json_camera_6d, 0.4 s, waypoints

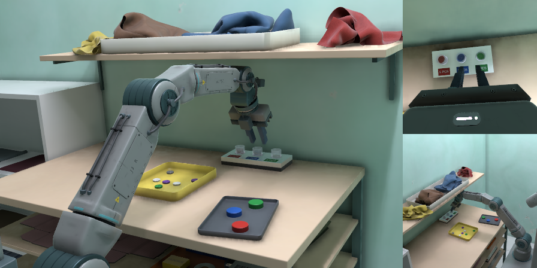R 169 14 1403, 32 72 61, 84 8 -53, 28. Base. Camera 451, -6 -97 -24
{"arm": {"position": [0.169, 0.014, 1.403], "rotation": [0.435, -0.686, 0.583, 0.842, 0.081, -0.533], "gripper": 0.028}, "base": [0.000, 0.000, 0.000]}

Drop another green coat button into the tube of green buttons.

{"arm": {"position": [0.025, 0.051, 1.348], "rotation": [0.296, -0.692, 0.659, 0.926, 0.037, -0.377], "gripper": 0.028}, "base": [0.000, 0.000, 0.000]}
